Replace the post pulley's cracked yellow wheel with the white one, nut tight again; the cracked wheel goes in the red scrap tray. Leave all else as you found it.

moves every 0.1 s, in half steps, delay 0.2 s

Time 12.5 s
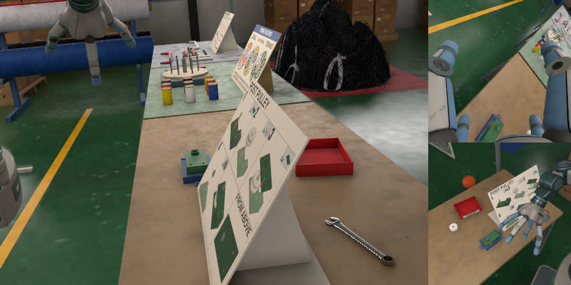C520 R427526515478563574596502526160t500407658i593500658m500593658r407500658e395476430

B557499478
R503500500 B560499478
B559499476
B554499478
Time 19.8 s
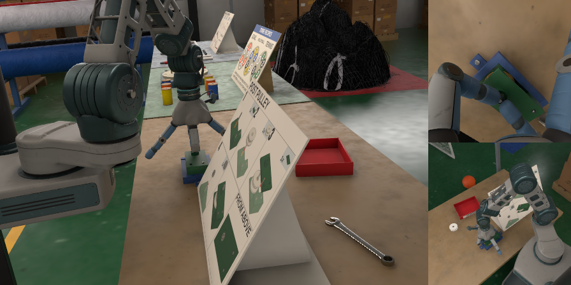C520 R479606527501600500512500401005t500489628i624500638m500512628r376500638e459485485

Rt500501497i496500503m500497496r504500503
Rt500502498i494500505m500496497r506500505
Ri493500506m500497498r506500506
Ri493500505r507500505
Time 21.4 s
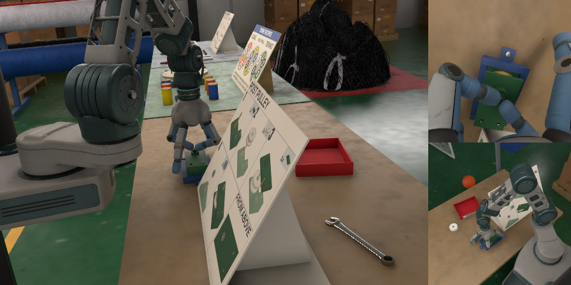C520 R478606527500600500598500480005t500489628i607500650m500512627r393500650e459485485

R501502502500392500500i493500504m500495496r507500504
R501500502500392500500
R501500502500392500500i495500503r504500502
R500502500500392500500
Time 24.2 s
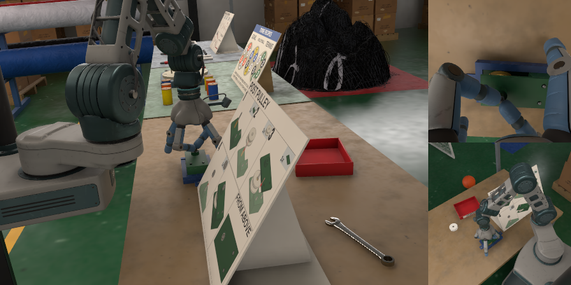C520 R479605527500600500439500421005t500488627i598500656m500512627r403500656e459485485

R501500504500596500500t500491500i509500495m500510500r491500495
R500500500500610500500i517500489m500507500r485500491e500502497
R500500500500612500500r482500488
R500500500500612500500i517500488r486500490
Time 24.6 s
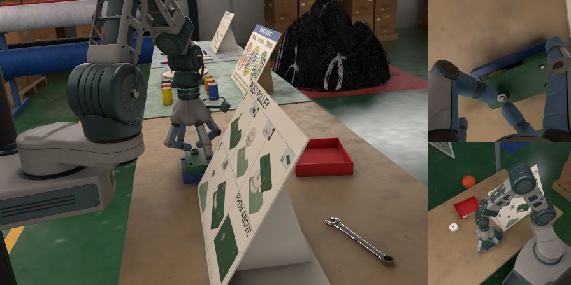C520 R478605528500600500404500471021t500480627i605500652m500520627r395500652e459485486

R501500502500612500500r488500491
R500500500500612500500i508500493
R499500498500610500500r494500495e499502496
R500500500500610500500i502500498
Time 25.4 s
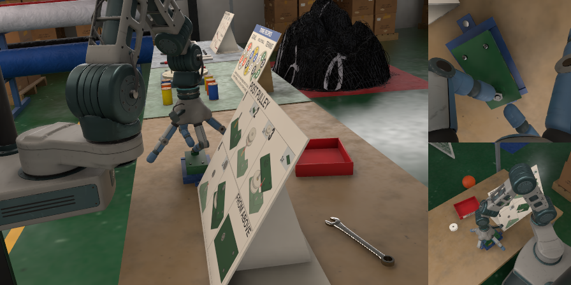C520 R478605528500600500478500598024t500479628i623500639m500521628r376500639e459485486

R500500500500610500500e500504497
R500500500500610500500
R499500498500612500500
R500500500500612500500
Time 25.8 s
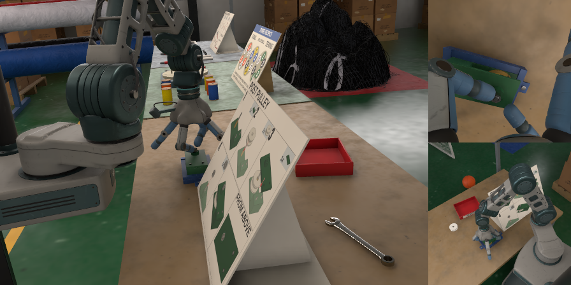C520 R478606528500600500556500583024t500479628i624500638m500521628r376500639e459486486

R501500502500610500500
R502500499500610500500
R499500498501610502500
R500500500500610500500
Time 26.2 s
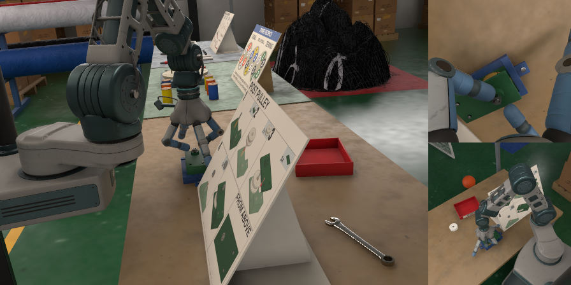C520 R478606528500600500599500515024t500479628i624500638m500521628r376500639e459485486

R500500500500610500500
R500500500502612499500
R500500500502606499500
R501500494500580500500
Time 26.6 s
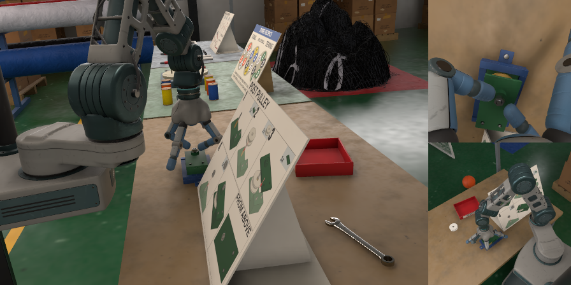C520 R478606528500600500579500439024t500479628i624500638m500521628r376500639e459485486

R501500492500552500500
R502500493500526500500
hold
hold
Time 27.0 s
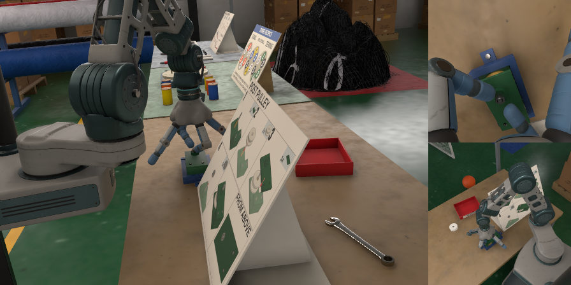C520 R479606527500600500546500411024t500479628i624500638m500521628r376500639e459484486

hold
Rt500505500m500495500
hold
Rt500505500m500495500
Rt500505500m500495500
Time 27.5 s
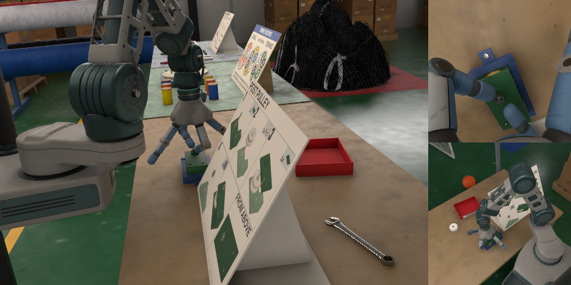C520 R479606527500600500546500411020t500481628i624500638m500520628r376500639e459484486

Rt500505500m500495500
Rt500505500m500495500
Rm500495500
Rt500499500m500497500
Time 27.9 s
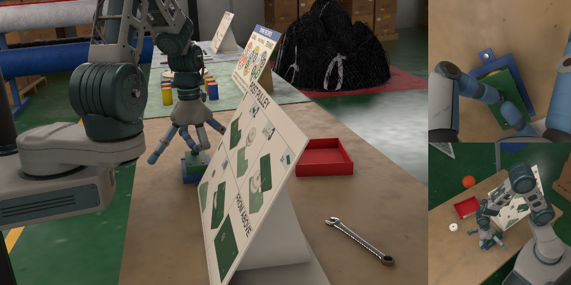C520 R479606527500600500546500411008t500487628i624500638m500514628r376500639e459484486

Rt500501498m500498498
Rt500502497i497500503m500497496r503500503
R500500500500476500500t500503498i495500505m500498497r505500505
R500500500500434500500i493500506r506500505
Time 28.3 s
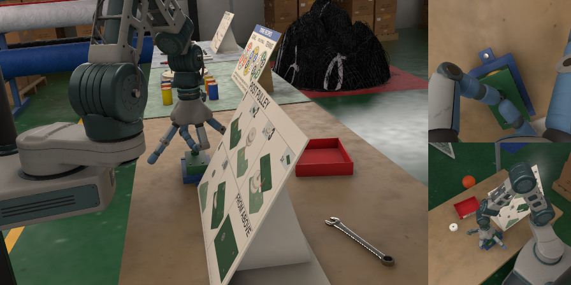C520 R479606527500600500546500411005t500488627i623500639m500512627r377500639e459484486

R500500500500404500500t500503498i494500505m500497497r506500505
R500500500500394500500t500503498i494500505m500496497r506500505
R500500500500394500500i493500505r507500505
R500500500500394500500i493500505r507500505
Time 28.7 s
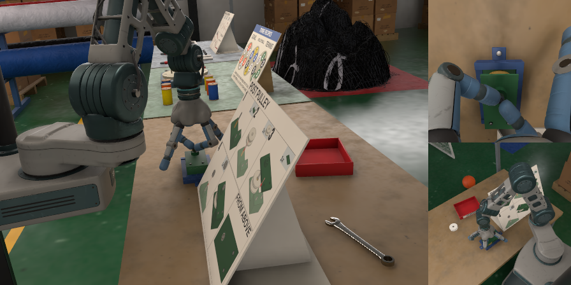C520 R479605527500600500588500453005t500488627i616500645m500512627r384500645e459484486

R502500499500392500500
R502500499500392500500i494500504r506500504
R500500500500394500500i494500504r506500504
R500500500500394500500
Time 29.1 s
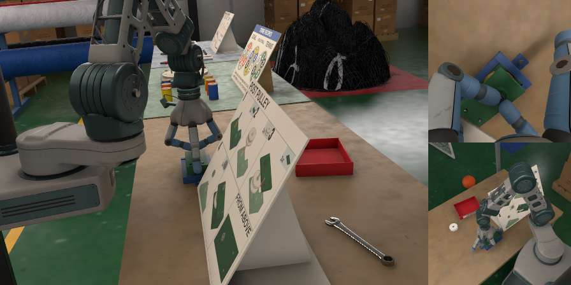C520 R479605527500600500596500529005t500488627i610500650m500512627r390500650e459484486

R500500500500392500500
R500500500499392498500
R500500500499394498500e498506497
R500500500500394500500
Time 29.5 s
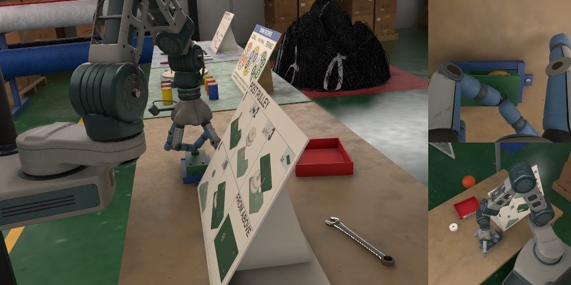C520 R479605527500600500547500588005t500488627i605500653m500512627r395500653e459484486

R500500500500394500500
R500500500500394500500
R500500500500392500500
R500500500500392500500
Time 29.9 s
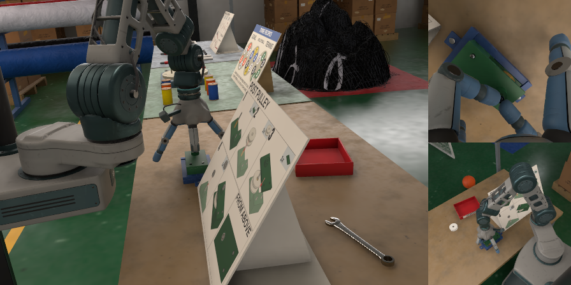C520 R479605527500600500471500596005t500488627i605500653m500512627r395500653e459485485

R500500500499394498500
R500500500499394498500
R500500500500392500500
R500500500500392500500
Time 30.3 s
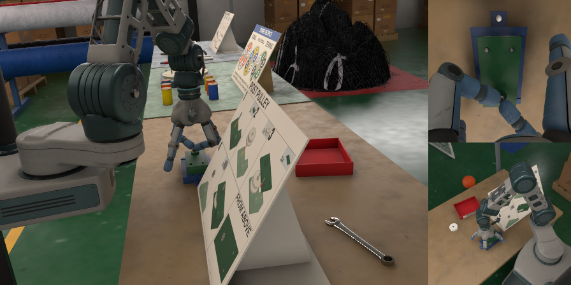C520 R479605527500600500412500547005t500488627i605500653m500512627r395500653e459484485

R500500500500394500500
R500500500500394500500
R500500500500394500500e498504494
R500500500502392499500
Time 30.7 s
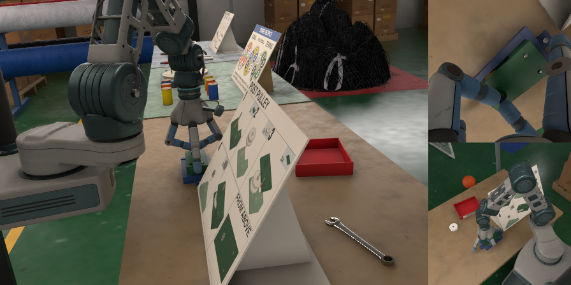C520 R479605527500600500404499471005t500488627i605500653m500512627r395500653e459484486

R500500500502416499500
R500500500500458500500
hold
hold
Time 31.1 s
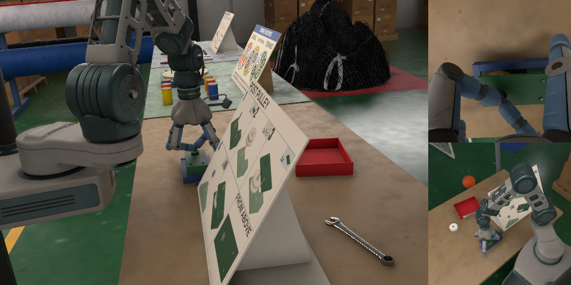C520 R479605527500600500436500423005t500488627i605500653m500512627r395500653e459485485

R498500501500508500500m500497497
R500500503500514500500t500501499m500499499
R499500506500524500500t500499500m500501500
R499500508500538500500t500496500m500503500
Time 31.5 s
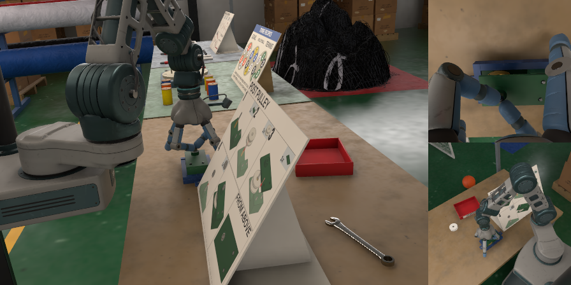C520 R479605527500600500433500426005t500488627i605500653m500512627r395500653e459485485

R498500507500566500500t500494500m500506500
R500500503500594500500t500491500i509500494m500510500r491500494
R500500500500608500500i510500493m500507500r486500490
R500500500500612500500i510500493r486500490
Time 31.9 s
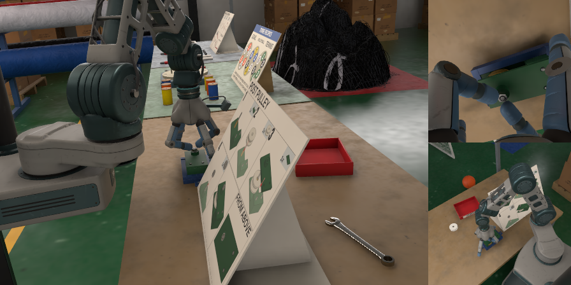C520 R478605528500600500407500464016t500483627i606500652m500517627r394500652e459485486

R500500500500612500500i509500493r488500490
R500500500500612500500i510500492e498504494
R500500500500610500500i509500493r495500495
R500500497500610500500
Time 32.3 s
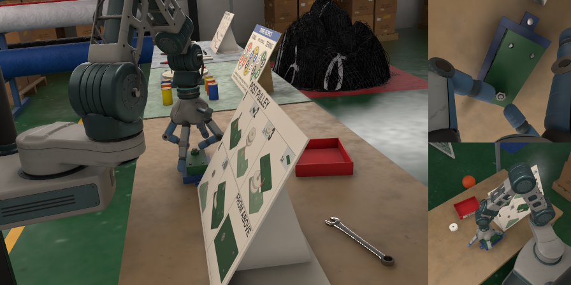C520 R478605529500600500410500544024t500478627i618500643m500522628r379500641e459485486

R500500500500612500500
R500500500500612500500
R500500500501610502500i501500499
R500500500501610502500
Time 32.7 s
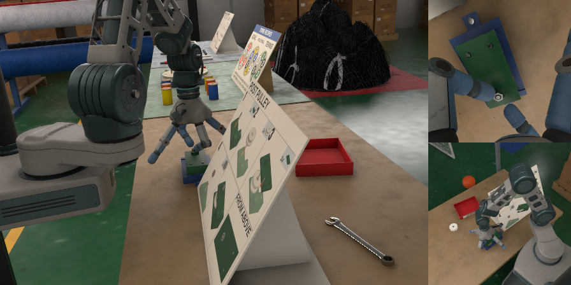C520 R478605528501600500470500596024t500478627i623500639m500522628r377500639e459485486

R500500500500610500500
R500500500498610501500
R500500500501612502500
R500500500500612500500e499504496
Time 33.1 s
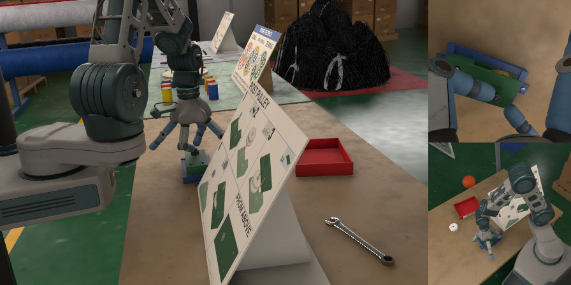C520 R478605528500600500549500587024t500478627i624500638m500522628r376500639e459484487

R499500498500610500500
R499500498500610500500
R501500502500610500500
R501500502500610500500
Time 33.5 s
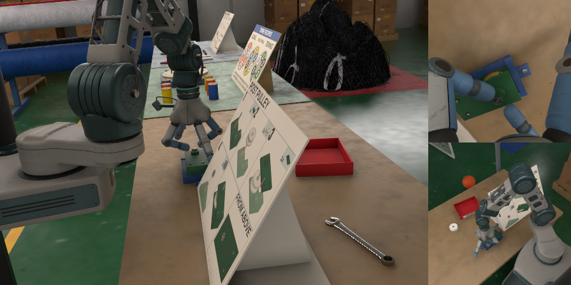C520 R478605528500600500597500524024t500478627i624500638m500522628r376500639e459485486

R500500500502612499500
R500500500502612499500
R500500500501610502500
R500500497501606502500
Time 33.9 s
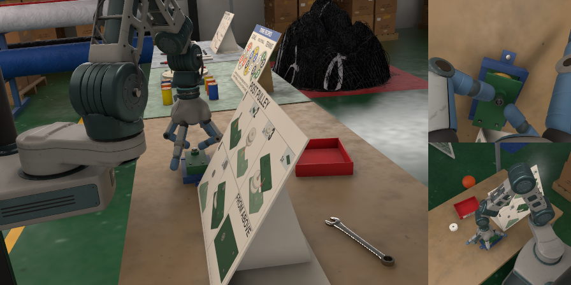C520 R478605528501600500584499445024t500478627i624500638m500522628r376500639e459484487

R501500494500582500500
R501500492500552500500
R502500493500524500500
hold
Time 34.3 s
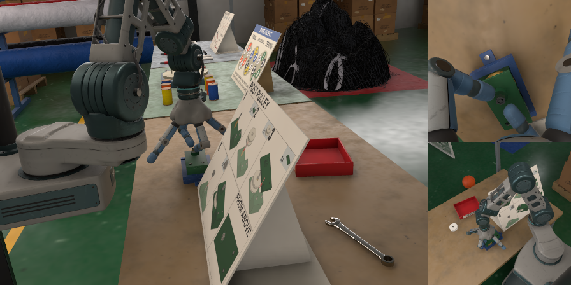C520 R478605527500600500537500407024t500478627i624500638m500522628r376500639e459484486

hold
hold
Rt500505500m500495500
hold
Rt500505500m500495500
